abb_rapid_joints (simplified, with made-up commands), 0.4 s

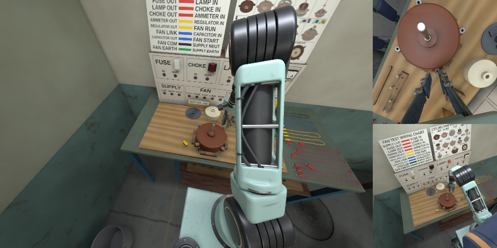R joints -22 37 -28 106 24 44 25, 512 1 123, -1 0 -100, 70 72 0, 23. Torso joints 451. Base. Camera -5 150 721, 61 12 -78, 19 -98 0
MoveAbsJ [-21.8,36.9,-28.0,105.5,24.0,43.8,25.2], v10, fine, tool0;
g_MoveTo 23.3;
Set_torso [450.9];
Set_base [0.0,0.0,0.0];

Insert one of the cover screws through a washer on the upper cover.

MoveAbsJ [-17.6,29.4,-29.3,117.7,22.4,38.6,17.8], v300, fine, tool0;
Set_base [-0.1,0.2,0.0];
